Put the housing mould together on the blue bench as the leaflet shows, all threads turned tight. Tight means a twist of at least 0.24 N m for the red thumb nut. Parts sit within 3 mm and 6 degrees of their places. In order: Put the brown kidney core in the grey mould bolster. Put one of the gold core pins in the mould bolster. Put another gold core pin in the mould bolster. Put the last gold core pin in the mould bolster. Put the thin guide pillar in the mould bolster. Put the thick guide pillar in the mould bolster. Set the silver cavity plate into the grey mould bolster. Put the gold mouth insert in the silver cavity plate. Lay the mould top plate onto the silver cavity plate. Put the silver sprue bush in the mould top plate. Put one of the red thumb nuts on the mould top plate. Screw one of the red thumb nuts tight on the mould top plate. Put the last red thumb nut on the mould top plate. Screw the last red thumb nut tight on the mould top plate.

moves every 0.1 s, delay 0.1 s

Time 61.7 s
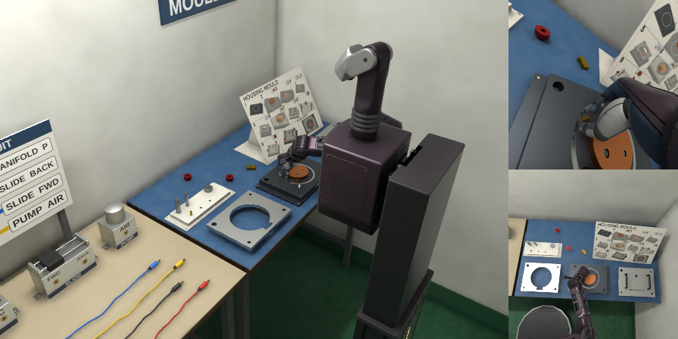C535 R527759610498600500453499588011t513523605i512556605m505537561r492534555l482533550e602704566

R500493499
R499490499
R499489499
R500491500
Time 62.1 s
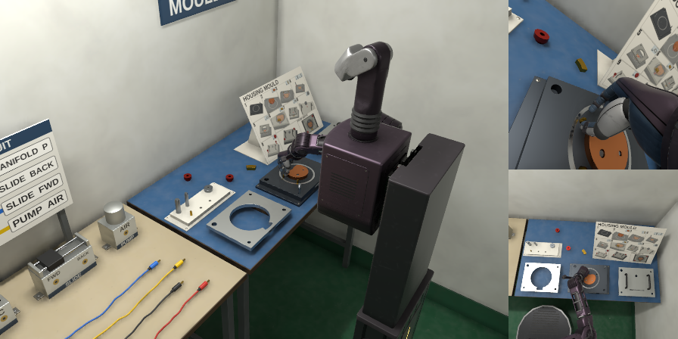C535 R527756610498600500453499588009t513524604i512555605m505537562r492534556l482533550e603703567

R500494500
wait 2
R499499499
hold
Re502493504
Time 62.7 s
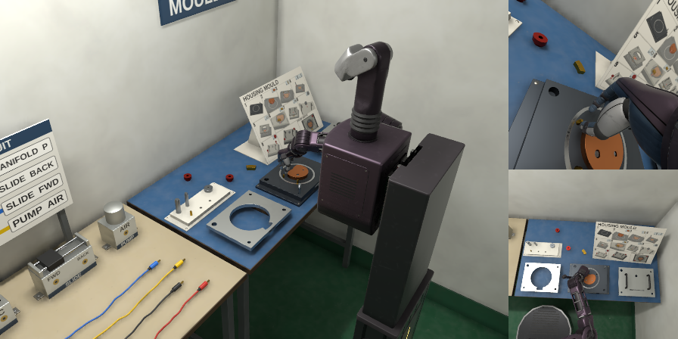C535 R527754610498600500453499588009t513524604i512555605m505537562r492534556l482533550e603702568

Re502484511
Re502479514
Re501478514
Re500479513
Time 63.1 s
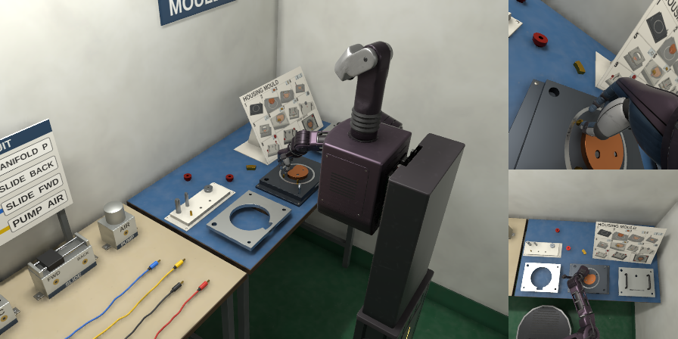C535 R527754610498600500453499588009t513524604i512555605m505537562r492534556l482533550e603695573

Re499479513
Re498481511
R500499499e498486508
Re500492504
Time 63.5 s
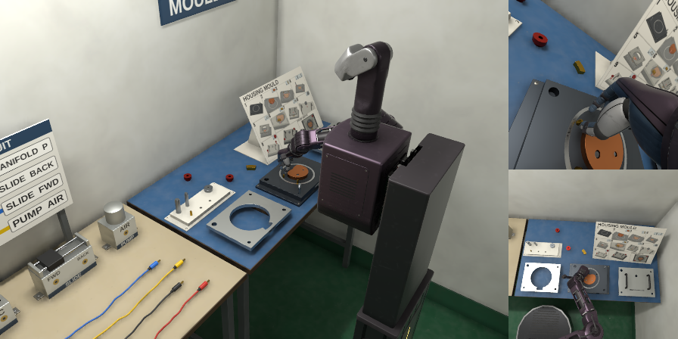C535 R527754610498600501453499588009t513524604i512555605m505537562r492534556l482533550e602689576

hold
hold
R496498496499499503500
R491496493498499507500
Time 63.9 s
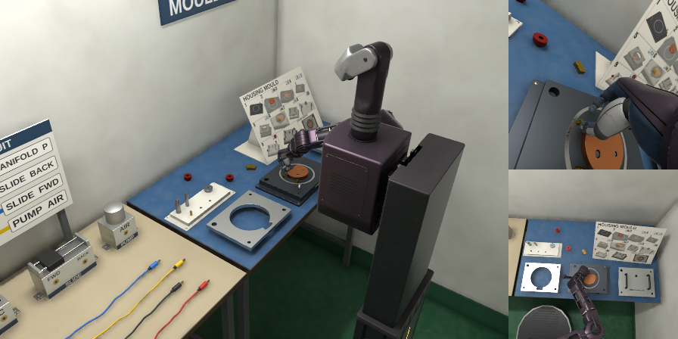C535 R527754610498600500453499588009t513524604i512555605m505537562r492534556l482533550e602687577

R483494488497499513500
R476494483496499518500
R469494478494498523500
R463494474493497525500
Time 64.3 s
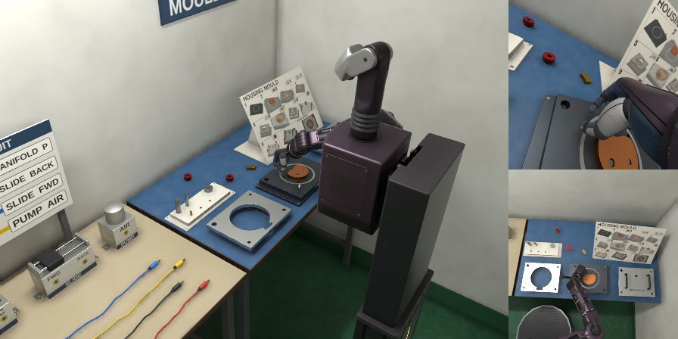C535 R519752605478597495452493587009t513524604i512555605m505537562r492534556l482533550e603690576

R459495471494497525500
R456497470495498523500
R454499468496498519500
R453500468497497515500
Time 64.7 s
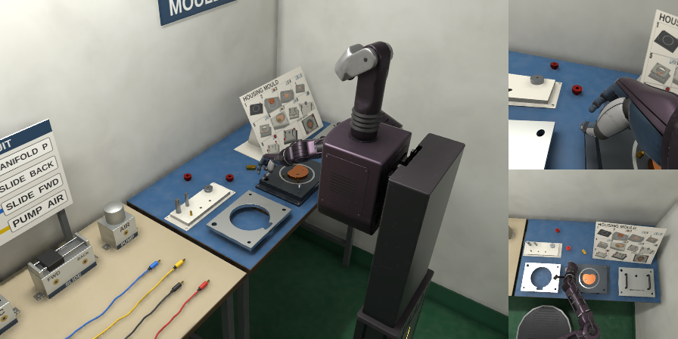C535 R501750593447584486452485587009t513524604i512555605m505537562r492534556l482533550e598702569

R451500468499497508500e466526484
R450499468501498502500e459519488
R450500467503498496500e452513490
R450501467505498490500
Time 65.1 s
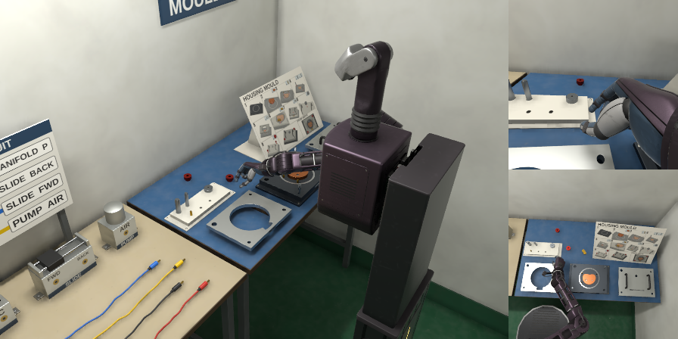C535 R480750580441579483451481585009t513524604i512555605m505537562r492533556l482533550e582711564

R450501467507497484500
R450502468508497479500
R452503469508498476500
R455504471508498475500
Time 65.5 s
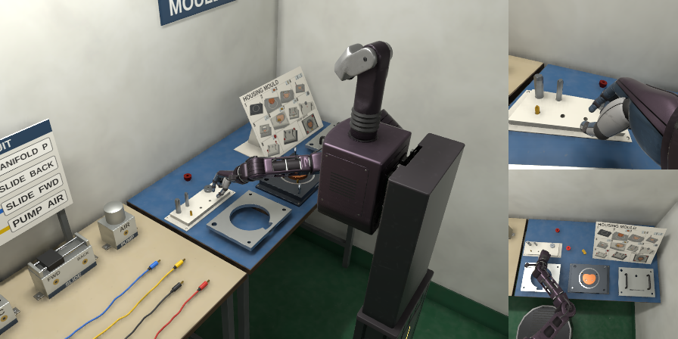C535 R460751568462592489443486581009t513524604i512555605m505537562r492533556l482533550e554710558

R461505474508498476500
R467506478507498479500
R477505484505499484500
R486503490504499489500
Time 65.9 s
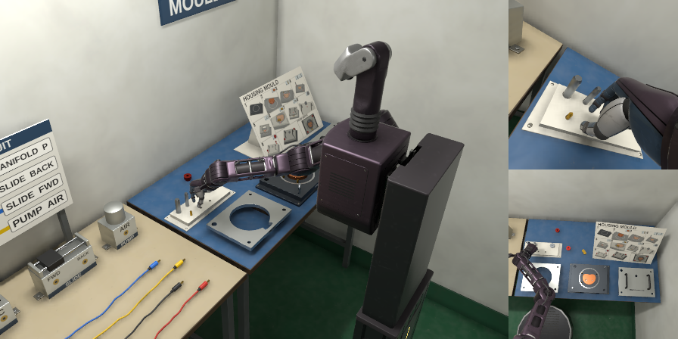C535 R446754558493600498438497579009t513524604i512555605m505537562r492533556l482533550e529701545

R495502495
hold
hold
R500499499
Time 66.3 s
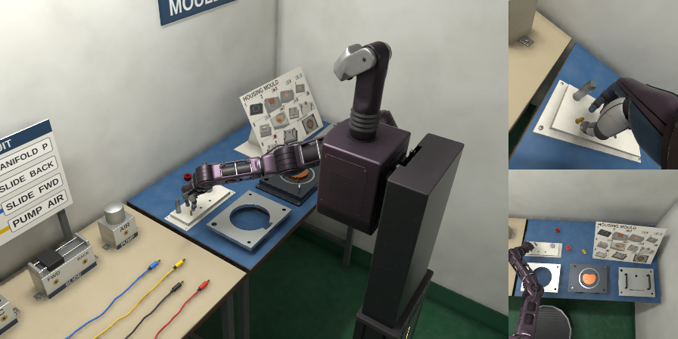C535 R443755557500600500438499578009t513524604i512555605m505537562r492533556l482533550e526699541

R500499499
R500500499
R500503500e498497502
R500506500e497496501
R500510500e495495499
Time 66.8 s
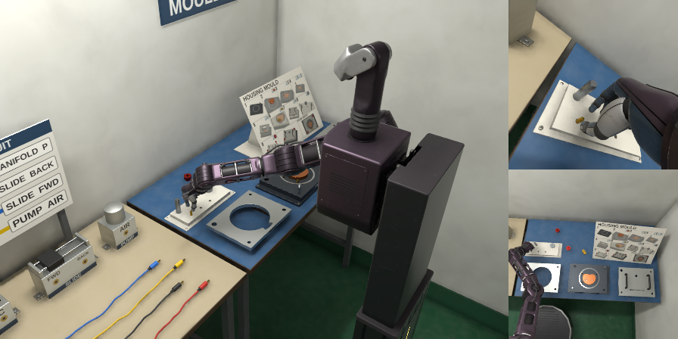C535 R443756557500600500438499578009t513524604i512555605m505537562r492533556l482533550e525698542

R500513499499500499500e495496495
R500511499e495497495
R500507499e497498497
R501503499e499498499
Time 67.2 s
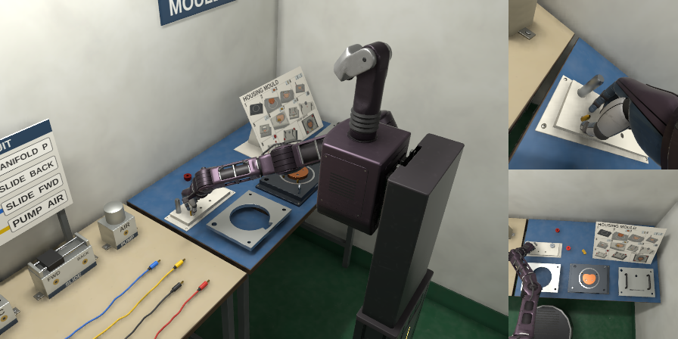C535 R443761557501600500438501578009t513524604i512555605m505537562r492533556l482533550e523697540

Re500499500
hold
hold
Rt500504500i501495500
R500500500
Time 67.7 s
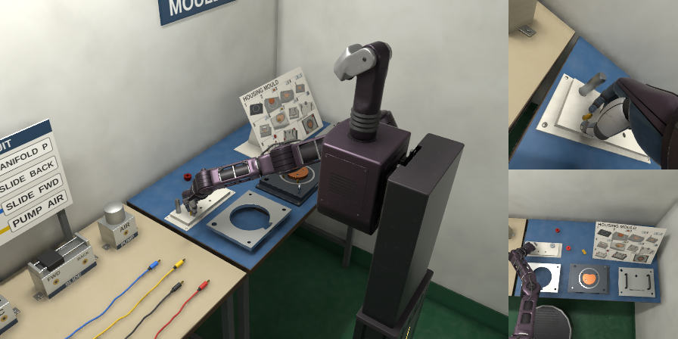C535 R443761557500600500438501578009t513524604i513555605m505537562r492533556l482533550e523696540

Ri501494500
Rt499504500i500494500
Ri500495500
Rt500504500i501494499
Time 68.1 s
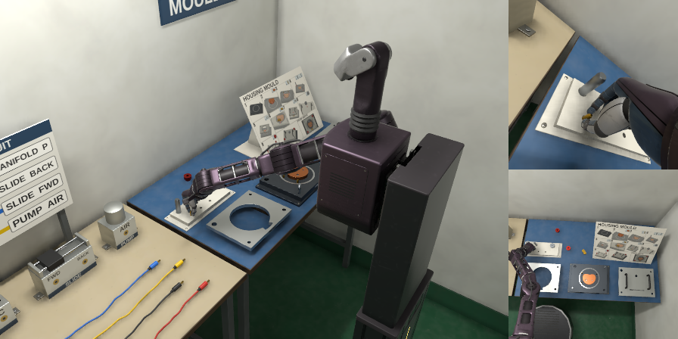C535 R443762557500600500438501578001t513529604i513548606m505537562r492533556l482533550e523696540

Rt501501500i501497499
Rt501503499i501496499m500500499r500500499l500500499
R501499499i500497499m500500498r500500498
R501497499l500500498e500497504
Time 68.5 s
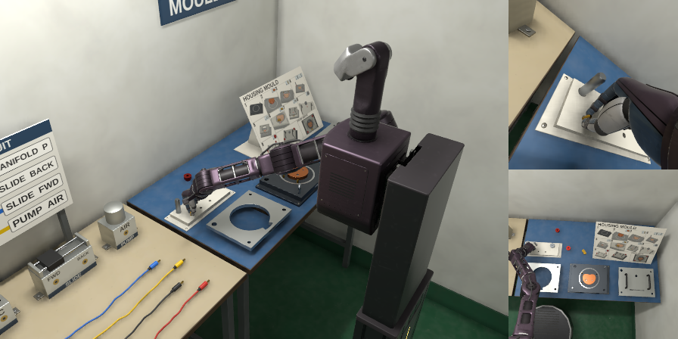C535 R443762557500600500438501578000t513529605i514547606m505537561r492533555l482533549e523696540

R501495499r500501498e500496506
R501491500e502496509
R503488501
R509483506500498501500
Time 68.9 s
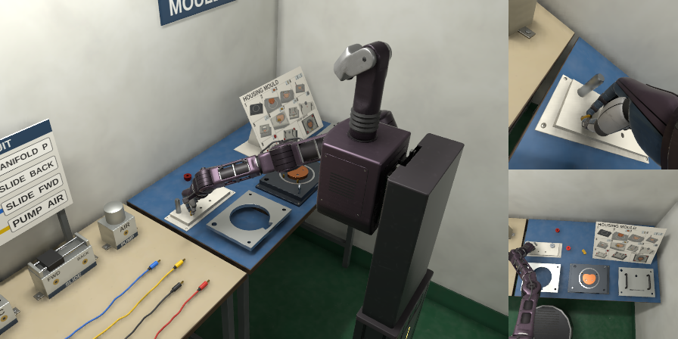C535 R444759558500600500438500578000t513529604i513547606m505537560r492534553l482533548e524695543

R518480512500496500500
R529479520500493500500
R537481526500491500500
R543484530500490500500e547494546
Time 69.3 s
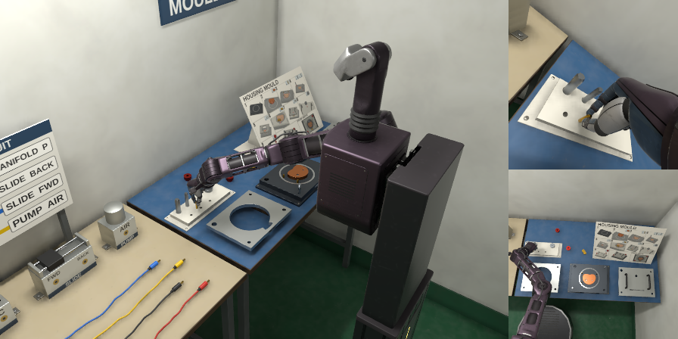C535 R452751564500600500433500574000t513529604i513547606m505537560r492534553l482533548e537695559

R545487532500490499500e550491541
R546490533500489499500e552493534
R547492533499489500500
R547494533499490500500
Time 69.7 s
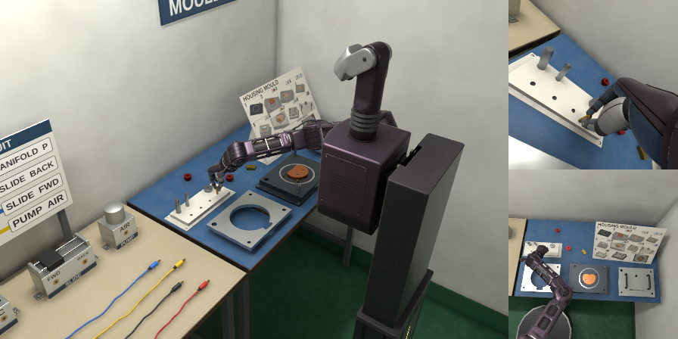C535 R470747577500600500422500563000t513529604i513547606m505537560r492534553l482533548e558692574

R546495533500490500500
R546497533500490500500
R546498533500489500500
R547499534500489499500
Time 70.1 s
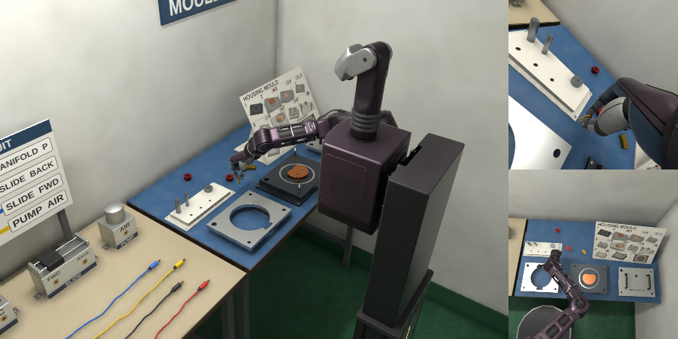C535 R490745591500600500414500551000t513529604i513547606m505537560r492534553l482533548e579686581

R546500533500490499500
R547501533500490500500e536478505
R546502533500490500500
R547503534500490500500
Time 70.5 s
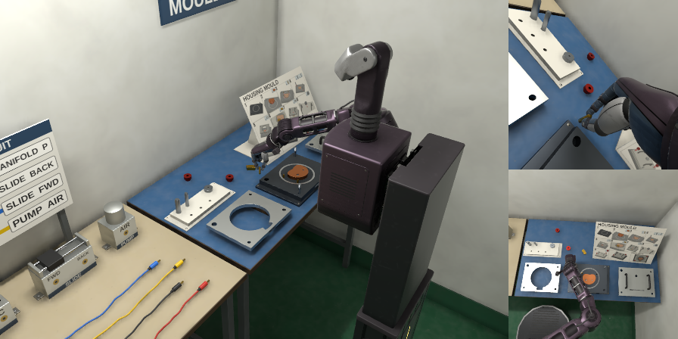C535 R506745603500600500408500539000t513529604i513547606m505537560r492534553l482533548e590680583

R546505533500490500500
R546508533500489500500
R544509532500489500500
R541512529500490500500
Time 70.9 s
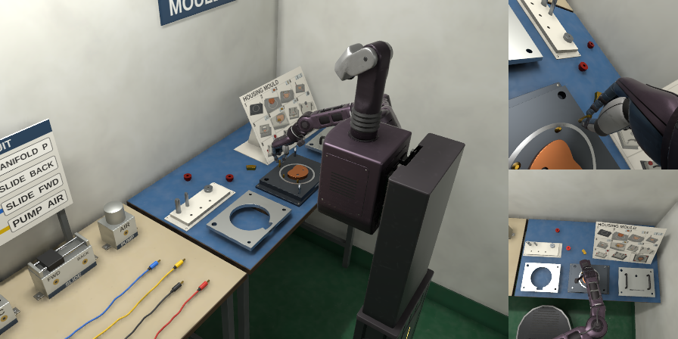C535 R528748619500600500403500524000t513529604i513547606m505537560r492534553l482533548e601676582

R536513525500491500500
R526512517500493500500
R517508511500495500500
R507504504
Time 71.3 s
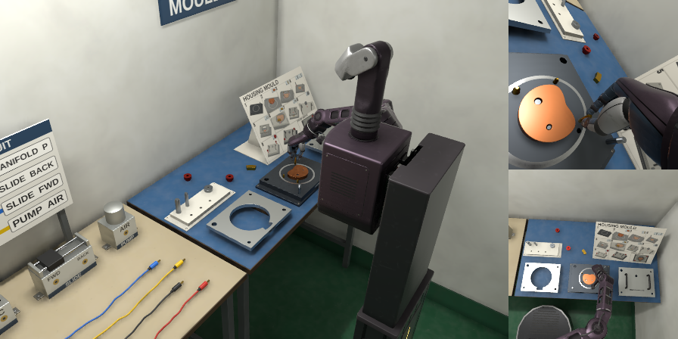C535 R541753629500600499401500513000t513529604i513547606m505537560r492534553l482533548e600681581

R502501501
R500500499501500499500
hold
hold
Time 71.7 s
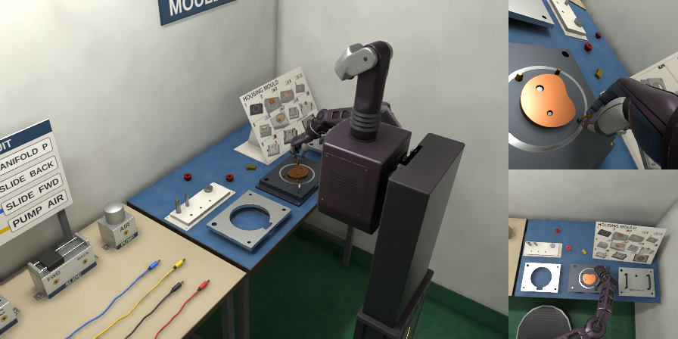C535 R543754630500600500401500512000t513529604i513547606m505537560r492534553l482533548e600681581

hold
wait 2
R499500499
R499501499501500500500
R499502499
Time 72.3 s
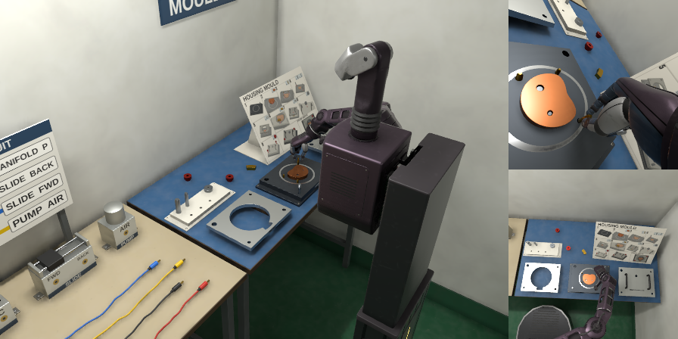C535 R542755630500600500401500512000t513529604i513547606m505537560r492534553l482533548e600681581

R499503499
R499505499
R499507498
R500508498
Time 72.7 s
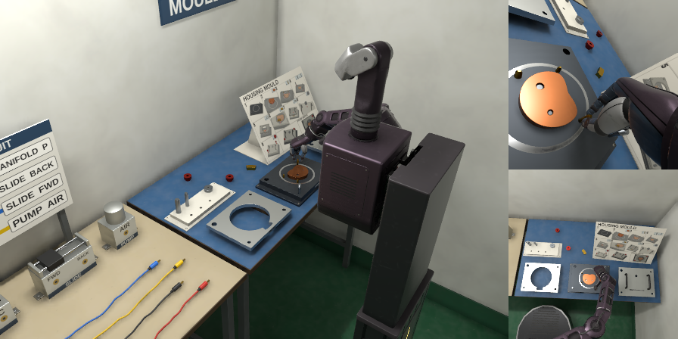C535 R542757630500600501401500512000t513529604i513547606m505537560r492534553l482533548e598683580

R500506499
R500504499
hold
hold
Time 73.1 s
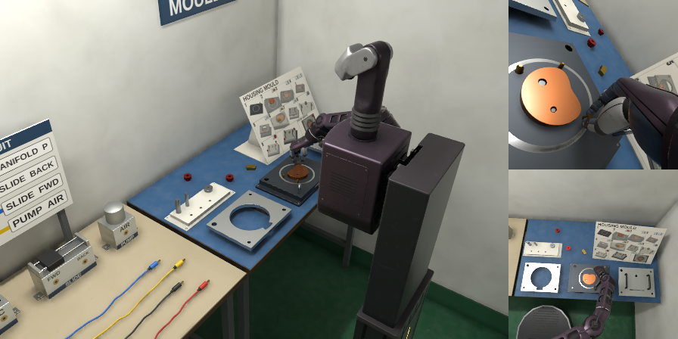C535 R542759630500600501401500512000t513529604i513547606m505537560r492534553l482533548e597684580

hold
Rt499503499m500500499
hold
hold
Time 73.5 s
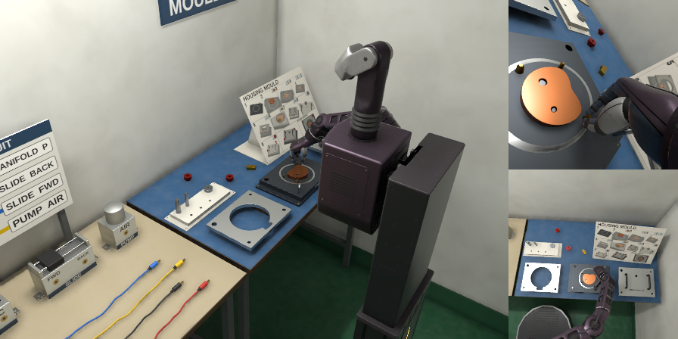C535 R542759630500600501401500512000t512529604i513547606m505537559r492534553l482533548e597684580

R499498499
hold
hold
hold
